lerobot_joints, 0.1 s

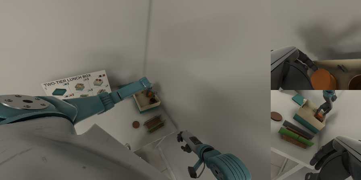R joints 3 29 -33 131 19 -74 9, 330 -109 895, 0 0 -100, 79 61 0, 18, tips 15 30 124, 21 63 125, 4 63 125. L joints 40 17 -36 66 11 -57 37, 604 215 842, 1 0 -100, -99 -12 -1, 38, tips 14 -10 124, 15 -81 126, 6 -45 64. Torso joints 388. Base. Head 32 48. Camera 109 42 1443, 56 36 -75, 53 -85 0
{"right_j1.pos": 2.8, "right_j2.pos": 28.8, "right_j3.pos": -33.4, "right_j4.pos": 130.6, "right_j5.pos": 19.2, "right_j6.pos": -74.3, "right_j7.pos": 8.8, "right_grip.pos": 19, "right_thumb_x.pos": 15.3, "right_thumb_y.pos": 30.4, "right_thumb_z.pos": 124.1, "right_index_x.pos": 21.0, "right_index_y.pos": 63.2, "right_index_z.pos": 125.3, "right_middle_x.pos": 4.1, "right_middle_y.pos": 63.4, "right_middle_z.pos": 125.4, "left_j1.pos": 39.7, "left_j2.pos": 17.3, "left_j3.pos": -36.5, "left_j4.pos": 66.2, "left_j5.pos": 10.9, "left_j6.pos": -57.4, "left_j7.pos": 37.1, "left_grip.pos": 40, "left_thumb_x.pos": 14.3, "left_thumb_y.pos": -9.5, "left_thumb_z.pos": 124.1, "left_index_x.pos": 15.5, "left_index_y.pos": -81.1, "left_index_z.pos": 125.6, "left_middle_x.pos": 6.3, "left_middle_y.pos": -44.6, "left_middle_z.pos": 63.5, "t1.pos": 388.2, "forward.pos": 0.0, "left.pos": 0.0, "turn_left.pos": 0.0, "pan.pos": 32.3, "tilt.pos": 48.2}

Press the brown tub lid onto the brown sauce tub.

{"right_j1.pos": 2.9, "right_j2.pos": 28.8, "right_j3.pos": -33.4, "right_j4.pos": 130.6, "right_j5.pos": 19.2, "right_j6.pos": -74.3, "right_j7.pos": 8.7, "right_grip.pos": 19, "right_thumb_x.pos": 15.3, "right_thumb_y.pos": 29.8, "right_thumb_z.pos": 124.2, "right_index_x.pos": 21.1, "right_index_y.pos": 64.0, "right_index_z.pos": 124.8, "right_middle_x.pos": 3.9, "right_middle_y.pos": 63.9, "right_middle_z.pos": 125.0, "left_j1.pos": 39.9, "left_j2.pos": 17.1, "left_j3.pos": -36.5, "left_j4.pos": 65.9, "left_j5.pos": 11.0, "left_j6.pos": -57.2, "left_j7.pos": 37.0, "left_grip.pos": 42, "left_thumb_x.pos": 15.4, "left_thumb_y.pos": -9.3, "left_thumb_z.pos": 124.1, "left_index_x.pos": 15.5, "left_index_y.pos": -86.0, "left_index_z.pos": 125.1, "left_middle_x.pos": 6.3, "left_middle_y.pos": -43.0, "left_middle_z.pos": 70.8, "t1.pos": 388.2, "forward.pos": -0.2, "left.pos": 0.1, "turn_left.pos": 0.0, "pan.pos": 32.2, "tilt.pos": 48.2}
